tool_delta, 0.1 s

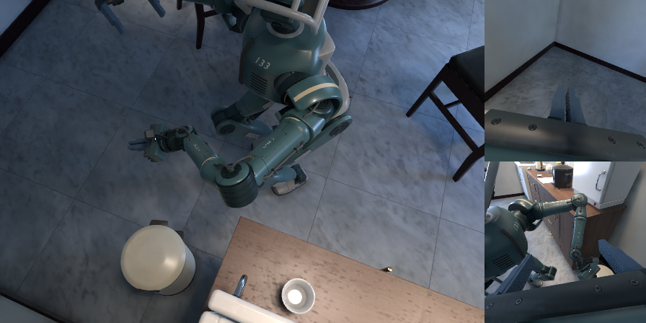R -245 618 660, 60 40 -69, -66 -23 -71, 110. L -346 974 493, -91 40 9, 10 -1 100, 4. Camera 1707, 0 91 41, 100 0 0

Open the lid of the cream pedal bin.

R500500500 L454507521517494494496
